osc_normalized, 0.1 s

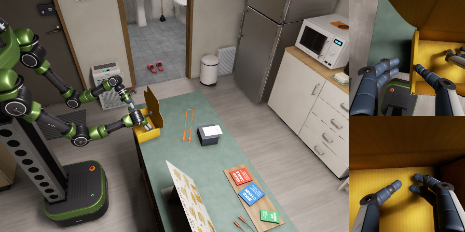R 696 -82 860, 43 8 -90, 23 -97 2, 19, tips 0 -20 144, 12 22 146, -12 12 142. L 614 73 936, 34 6 -94, 17 -98 0, 32, tips 0 25 145, 12 -24 146, -12 -24 147. Base. Camera 598 -1238 2064, 17 70 -69, 97 -25 -2

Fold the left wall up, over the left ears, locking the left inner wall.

[0.000, 0.000, 0.000, 0.000, 0.000, 0.000, 0.57, 0.000, 0.000, 0.000, 0.000, 0.000, 0.000, 0.000, 0.000, 0.000, -0.003, 0.000, -0.027, 0.000, 0.000, 0.000, 0.49, 0.000, 0.000, 0.000, 0.000, 0.000, 0.000, 0.000, 0.000, 0.000, 0.000, 0.000, 0.000]
